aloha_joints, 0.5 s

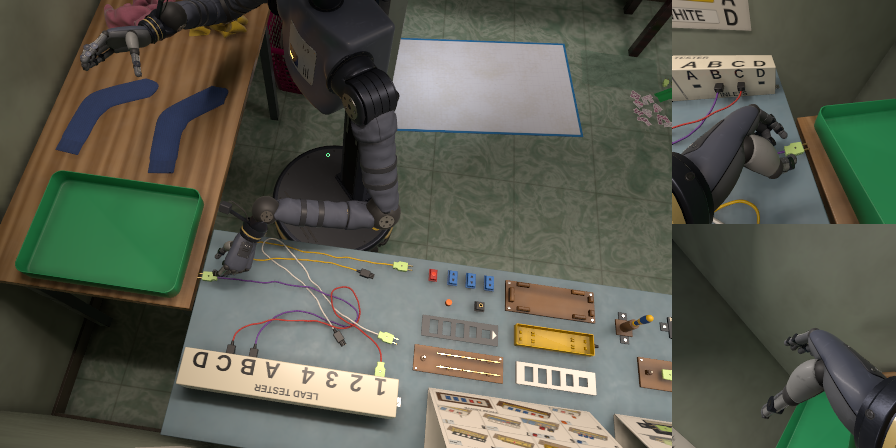R joints 15 40 -9 134 17 -38 105, 536 -170 432, 57 82 -6, 80 -53 28, 96, tips 15 -12 123, 21 106 124, 4 106 125, -13 107 122, -28 104 102. L joints 2 30 -20 113 -8 -65 103, 544 254 76, 53 -36 -77, -56 -83 0, 16, tips 15 -26 124, 16 -70 125, 6 -44 74, -10 -41 66, -21 -40 59. Torso joints 733. Base. Camera 522 787 1383, -22 -33 -92, -86 52 2
[0.039, 0.528, -0.354, 1.979, -0.133, -1.138, 1.802, 0.17, 0.015, -0.026, 0.124, 0.016, -0.070, 0.125, 0.006, -0.044, 0.074, -0.010, -0.041, 0.066, -0.021, -0.040, 0.059, 0.259, 0.699, -0.153, 2.347, 0.303, -0.672, 1.836, 1.00, 0.015, -0.012, 0.123, 0.021, 0.106, 0.124, 0.004, 0.106, 0.125, -0.013, 0.107, 0.122, -0.028, 0.104, 0.102, 0.733, 0.000, 0.000, 0.000]

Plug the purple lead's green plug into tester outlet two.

[0.071, 0.525, -0.388, 1.776, -0.126, -0.938, 1.802, 0.04, 0.016, -0.031, 0.123, 0.016, -0.064, 0.124, 0.006, -0.044, 0.073, -0.010, -0.041, 0.065, -0.021, -0.040, 0.058, 0.258, 0.699, -0.153, 2.347, 0.303, -0.671, 1.836, 1.00, 0.015, -0.012, 0.123, 0.021, 0.106, 0.124, 0.004, 0.106, 0.125, -0.013, 0.107, 0.122, -0.028, 0.104, 0.102, 0.733, 0.000, 0.000, 0.000]
